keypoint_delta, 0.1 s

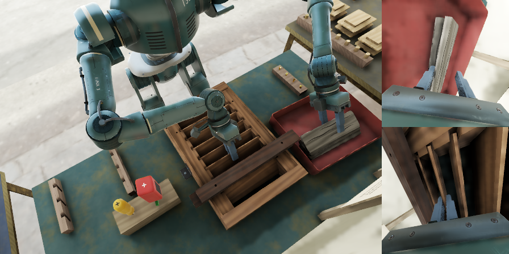R 83 690 276, 32 79 -53, -41 62 68, 7. L 424 685 368, 29 75 -60, 33 -67 -67, 50. Base. Camera 743, -7 87 49, 100 8 0

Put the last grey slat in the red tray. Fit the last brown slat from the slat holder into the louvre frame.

R502505497496504503502496494 L500500500 B500500500
